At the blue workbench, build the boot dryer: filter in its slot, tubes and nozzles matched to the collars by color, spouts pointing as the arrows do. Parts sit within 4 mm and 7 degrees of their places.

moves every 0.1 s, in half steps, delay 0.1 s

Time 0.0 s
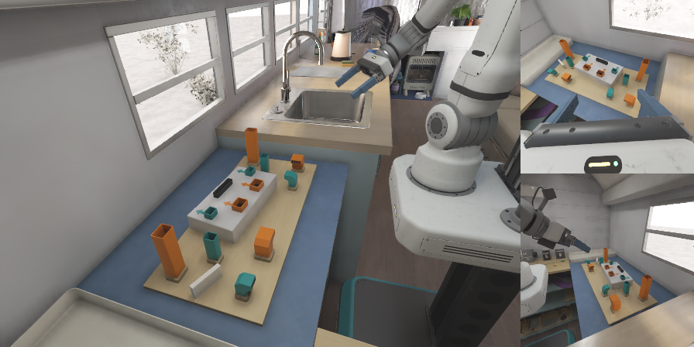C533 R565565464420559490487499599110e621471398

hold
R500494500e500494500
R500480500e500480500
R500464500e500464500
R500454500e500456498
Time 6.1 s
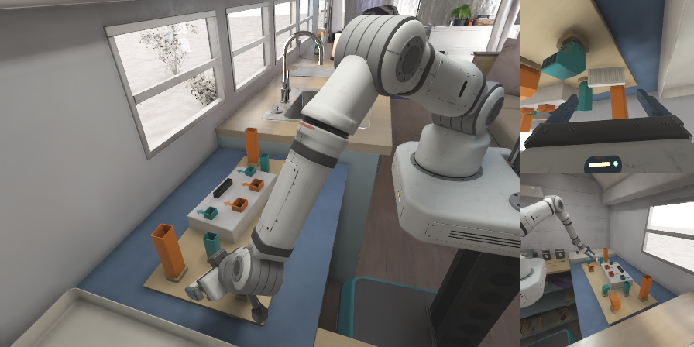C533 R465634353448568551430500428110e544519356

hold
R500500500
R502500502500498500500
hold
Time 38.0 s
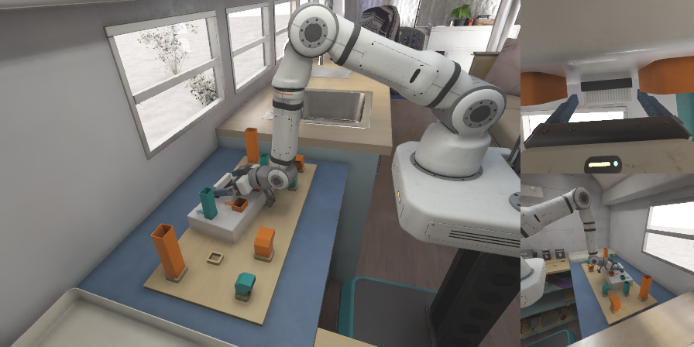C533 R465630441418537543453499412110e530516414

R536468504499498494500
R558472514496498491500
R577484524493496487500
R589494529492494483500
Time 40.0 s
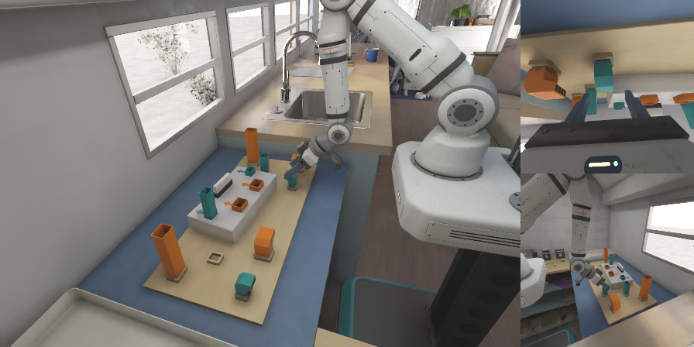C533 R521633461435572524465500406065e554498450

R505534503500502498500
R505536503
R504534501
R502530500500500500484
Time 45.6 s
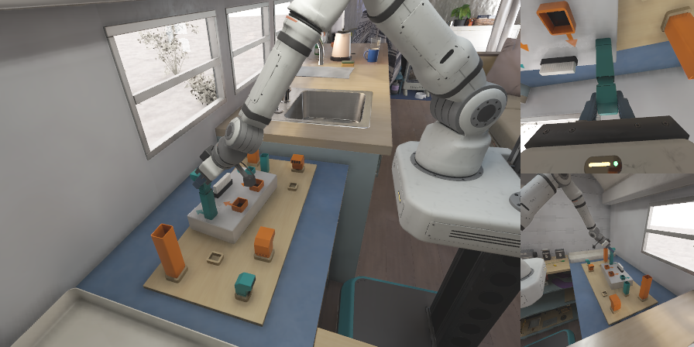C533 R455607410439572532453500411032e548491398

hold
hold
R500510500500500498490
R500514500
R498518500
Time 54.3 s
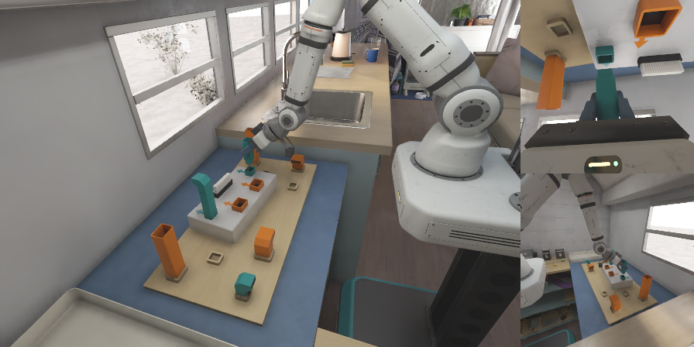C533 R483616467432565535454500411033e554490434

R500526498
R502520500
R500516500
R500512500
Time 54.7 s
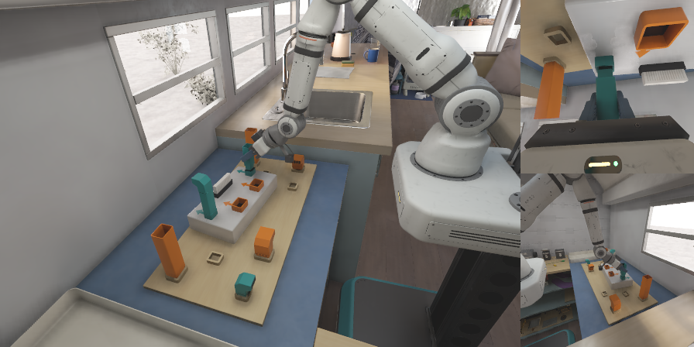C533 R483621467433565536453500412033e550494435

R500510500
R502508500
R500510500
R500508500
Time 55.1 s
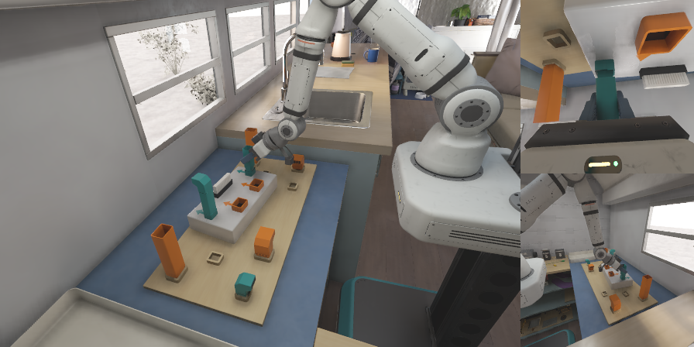C533 R483622467433564536453500412033e548496435

hold
hold
R500510500
R500516500
R500520500
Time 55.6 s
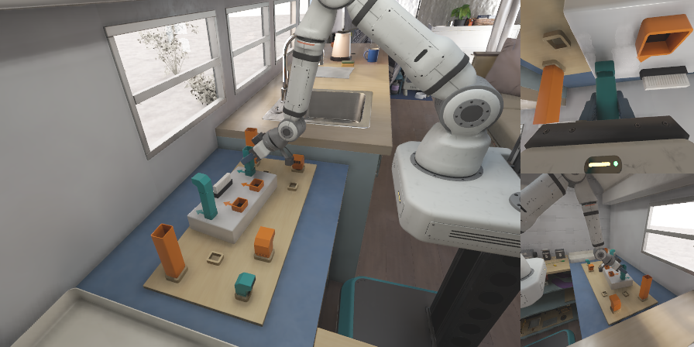C533 R483623467433564536453500412033e548496435

R498520500
R498520500
R498516500
R498514500
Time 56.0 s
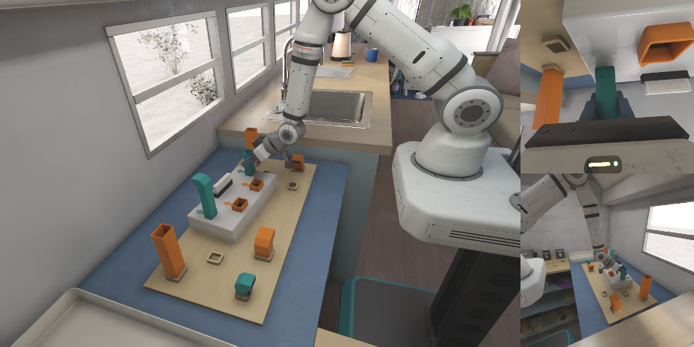C533 R483626467432564536453500412033e546499436

hold
hold
R500508500
R500504500500500500524
R502502500
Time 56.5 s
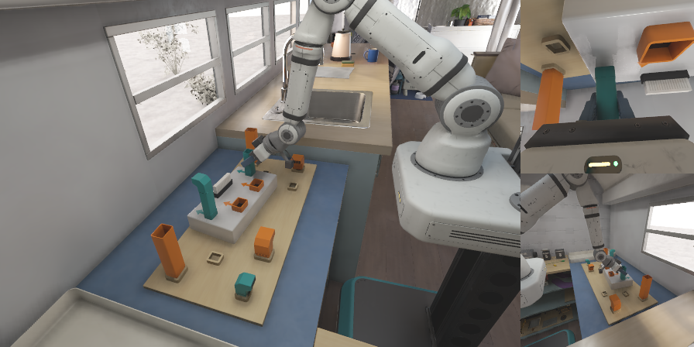C533 R483626467432564536453500412033e546499436

hold
hold
hold
hold
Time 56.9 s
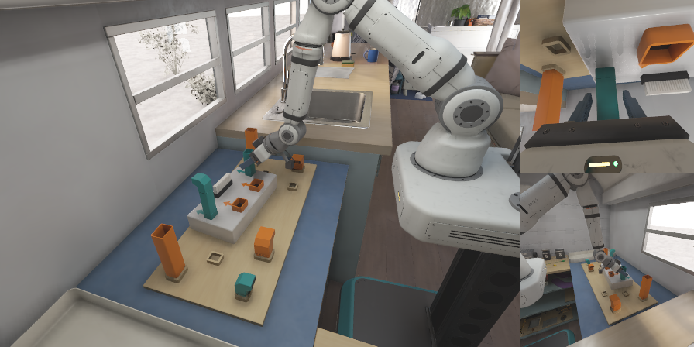C533 R483626467432564536453500412057e546499436

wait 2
R513494493
R528488486
R548480477500498500500
R564476473500496500500
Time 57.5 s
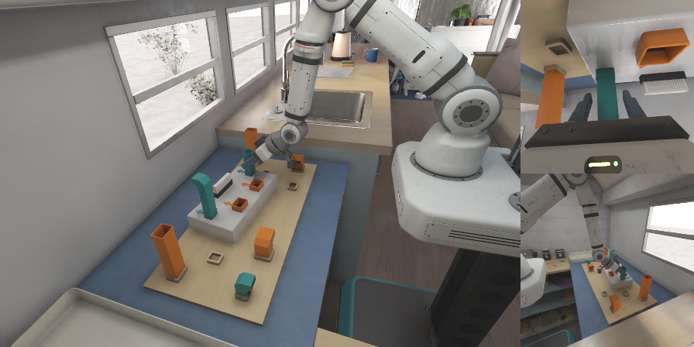C533 R486625465432564536453500412057e547497435

R577466479500496500500
R583458494500494500500
R559462534500494502500
R527474576500492502511
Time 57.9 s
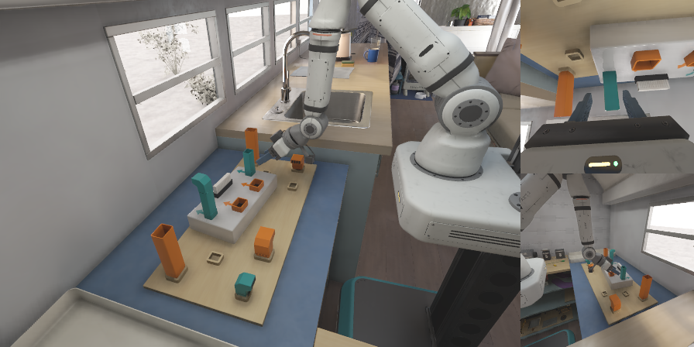C533 R500618461431564534456500410057e555489435

R502492602500492500500
R496504608500494500500
R499514607500494502500
R502522602500494502500
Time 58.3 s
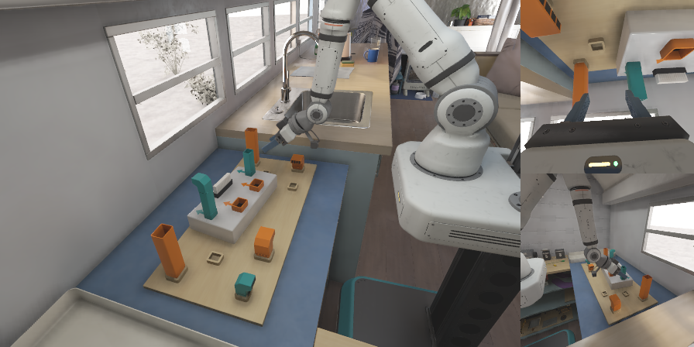C533 R503615479429564530461500408068e564488448

R500530590500494502500
R492532574500496500500
R484526549500498500500
R479518527
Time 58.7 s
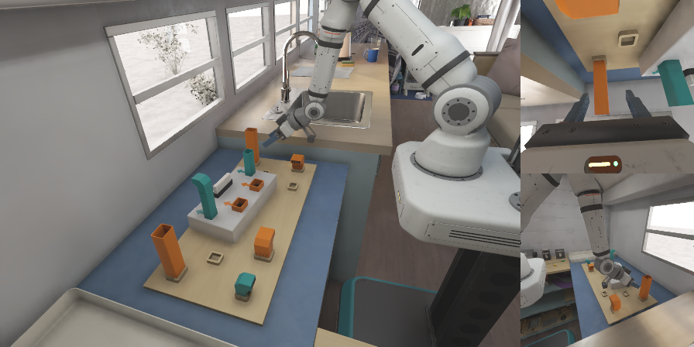C533 R504620497427563527464500407068e566496462

R486510511
hold
hold
hold
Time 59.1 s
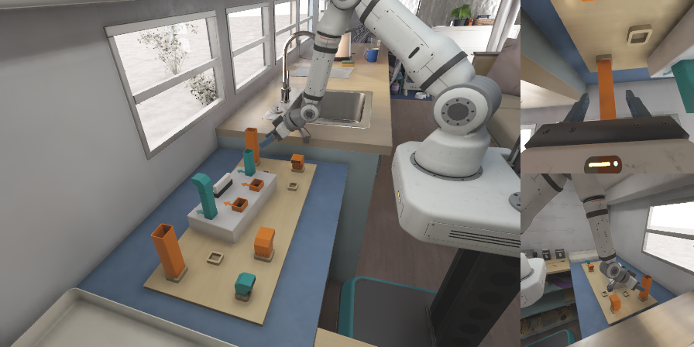C533 R500624502427563527465500406068e565499464

hold
R485508505
R470518513
R459526517500498500500
R455528518
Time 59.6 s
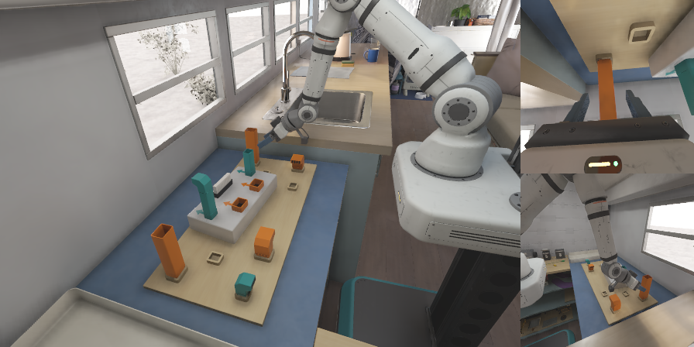C533 R498625503427563527465500406068e563501465

R459526517
R464522514502500500483
R472516510
R481512506
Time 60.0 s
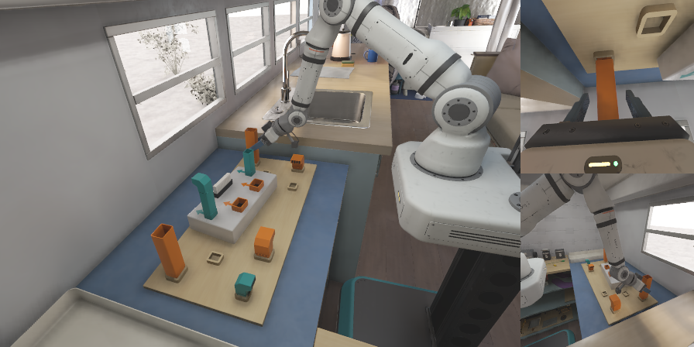C533 R489631507427563527466500406068e558508466

R491504504
hold
R500500500
R500500500500500500481
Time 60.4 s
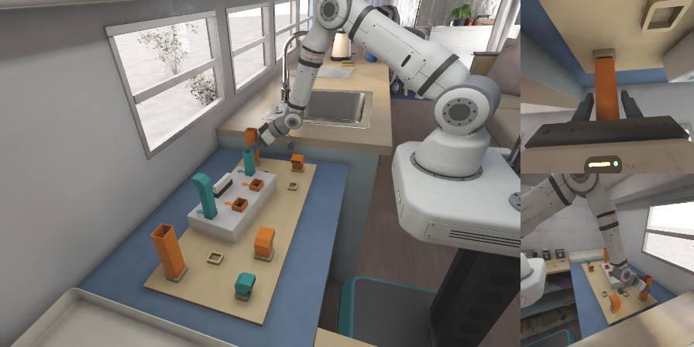C533 R486632508427563527466501406051e556510466

hold
hold
R500498500500500500494
hold
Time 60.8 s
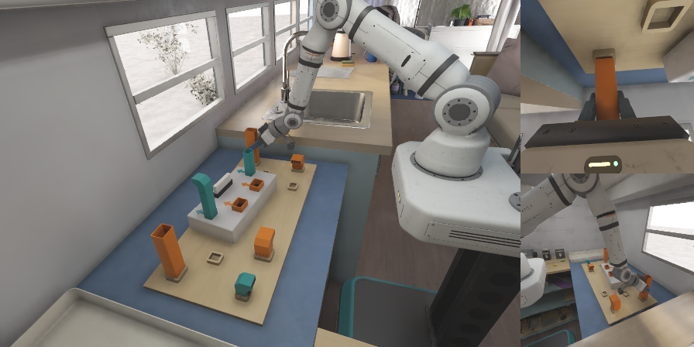C533 R486632508427563527466501406035e556510466

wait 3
R502484500
R502466500
R501444496500496500500
R500428490500492500500
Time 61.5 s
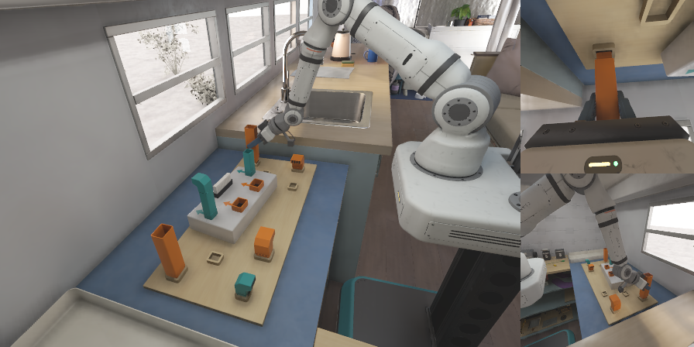C533 R486628508427563527466501406035e558508465

R498412482500480500500
R495406470498470500500
R495410460498464500500
R495416450500462500500
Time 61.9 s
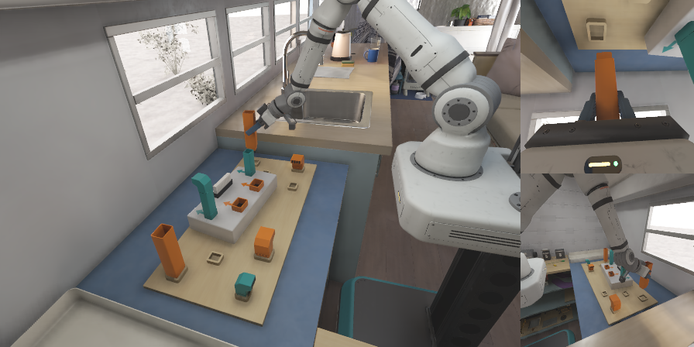C533 R486610503424563515481500402035e565496461

R495424440500462500500
R495428433500462500500
R494436426500460500500
R492444418500460500500
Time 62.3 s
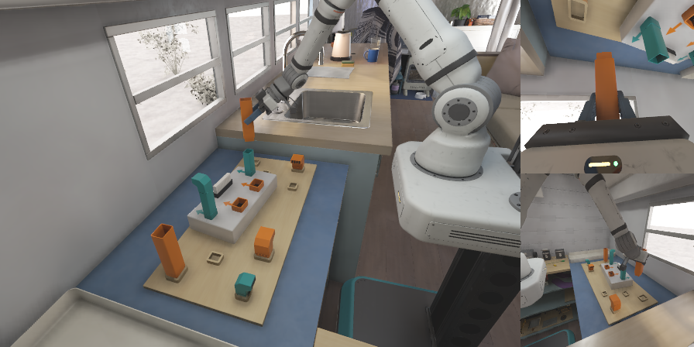C533 R484595491422563495507501400035e571486454

R492454412498462500500
R492464408498462498500
R493474405500462500500
R493482403500462500500
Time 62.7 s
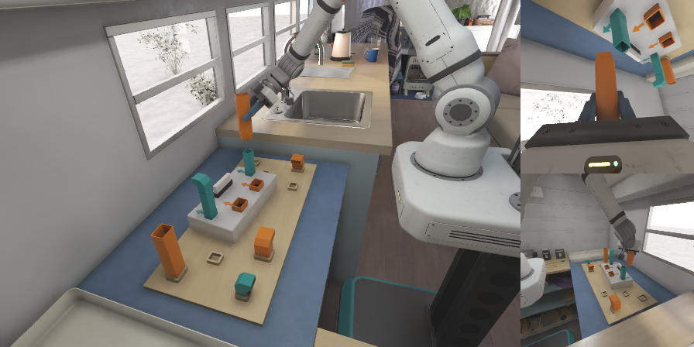C533 R483586473427563474534500406035e574481447

R494492401500462500500
R494500401498462500500
R492510401498462500500
R493518405500462500500
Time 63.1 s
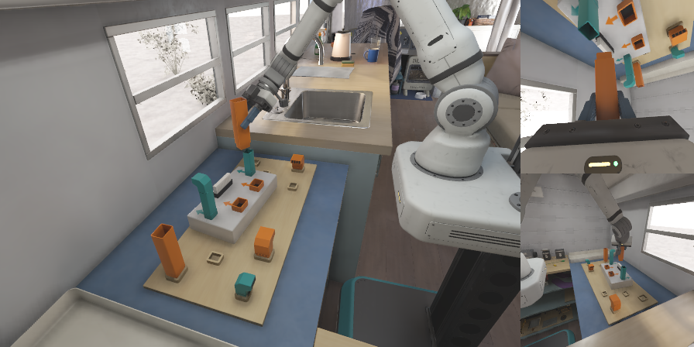C533 R481585452437563455558500418035e571480442

R495524407500462500500
R496530409500462500500
R498538410500462500500
R497542415500464500500
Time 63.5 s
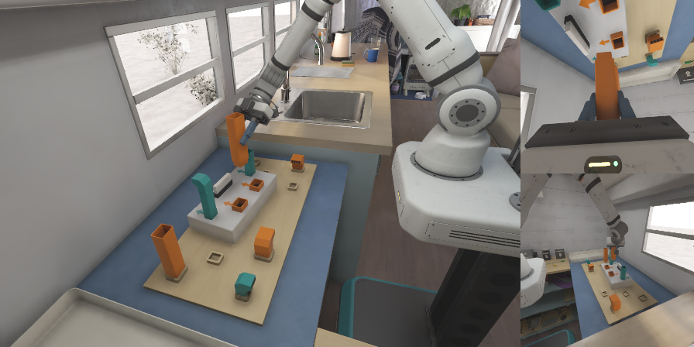C533 R480590433451564440578501437035e564483439

R497546423498470500500
R497546433498478500500
R498538453500488500500
R498526472
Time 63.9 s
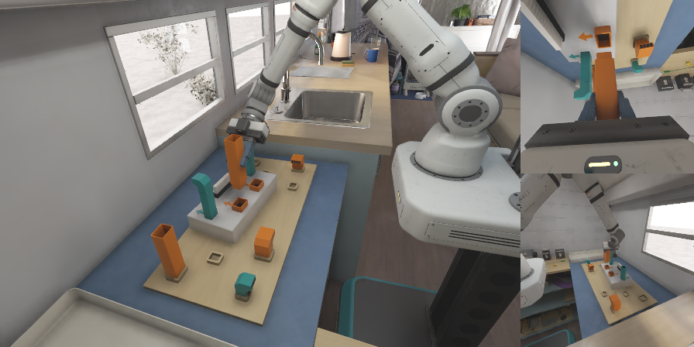C533 R479599419463563432588500452035e555489435

R499514488
hold
hold
hold
hold
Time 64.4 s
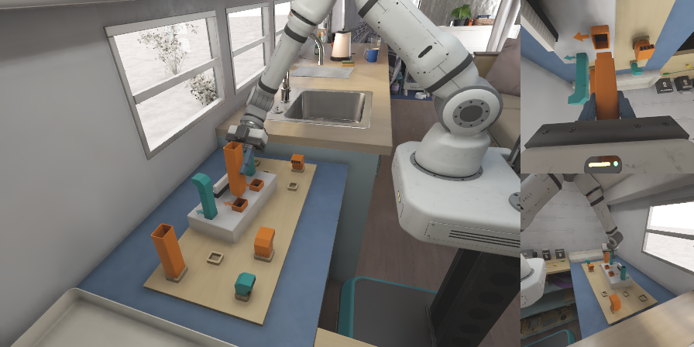C533 R479603415464564432589500454035e552491434

R497522505498500500500
R494542508
R495546507
R498532502500502502500
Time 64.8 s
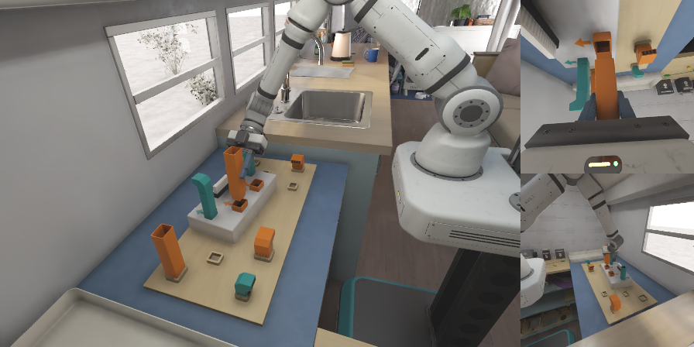C533 R478608416464563431589500454035e550495436

R502520500
R502514500
R500512500
R500510500
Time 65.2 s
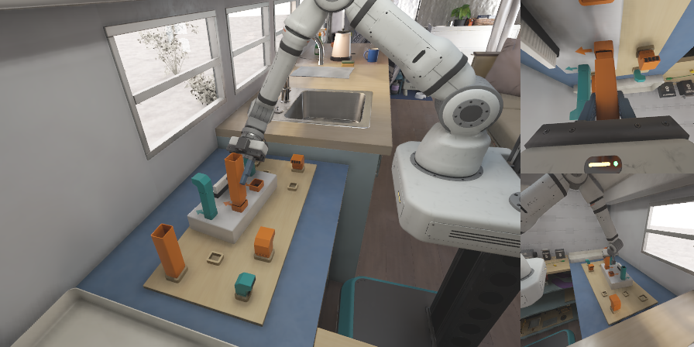C533 R478613416463563431589501453035e547498437

R500508500
R500510500
hold
hold
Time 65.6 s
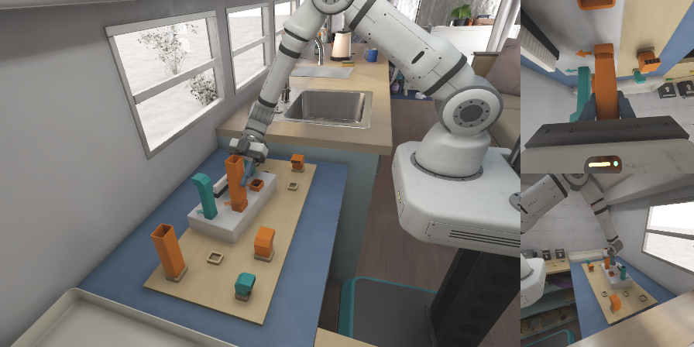C533 R478614416463563431589501453035e546499437

hold
R500510500
R500518500
R498522498
R498522498
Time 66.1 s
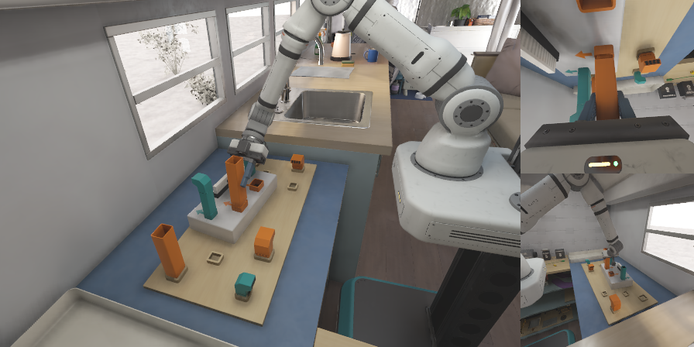C533 R478615416463562431589501453035e546500438

R498520498
R498516498
R498516498
hold
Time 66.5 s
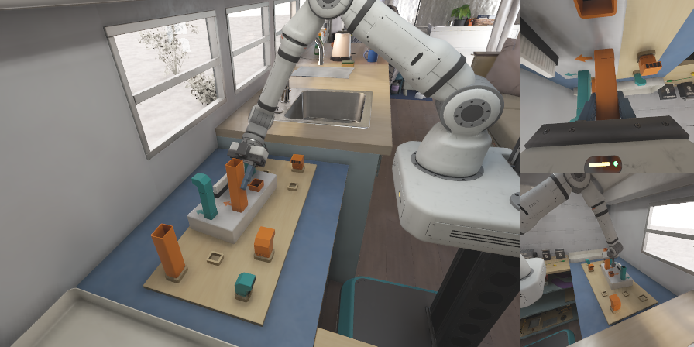C533 R478617416463563431589501454035e545501438

hold
R500510498
R500504500500500500524
R502502500
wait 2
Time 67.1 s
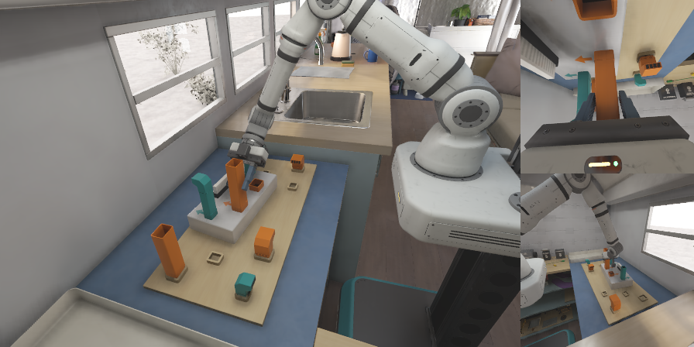C533 R478618416464563431589501454047e545501438

R500498500
hold
hold
hold
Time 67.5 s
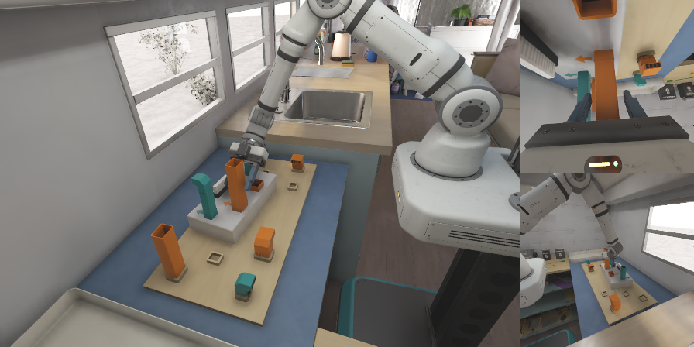C533 R478617416463563431589501454059e545501438

R507496513
R514490528500502500500
R526484541500510500500
R533482546500520500500
R541482536502530498500
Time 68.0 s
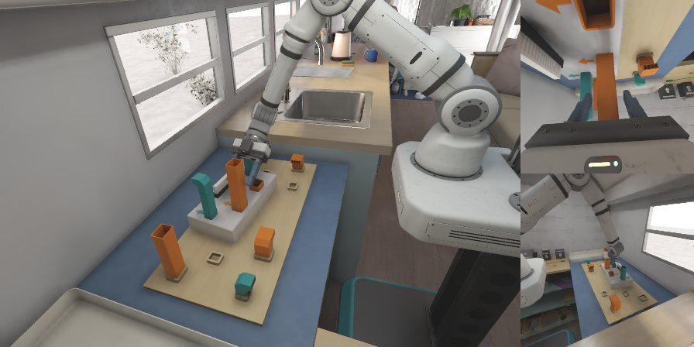C533 R481615421461563432587501451059e548499440

R543484519502534498500
R544492494500538500500
R540498477500538500500
R533504464502538498500
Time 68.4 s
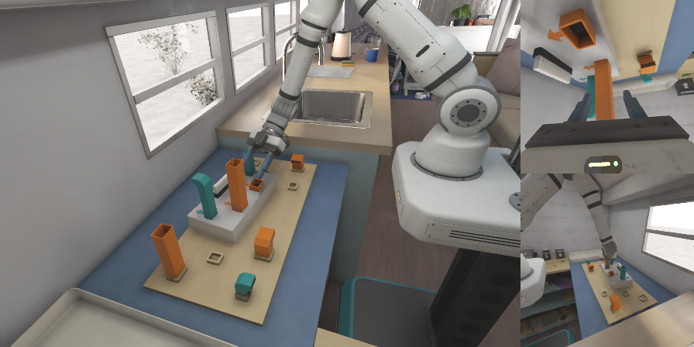C533 R489612425447563443573500432059e555491441

R527506457502538498500
R522508454500538500500
R520510454500538500532
R516512453502538498500
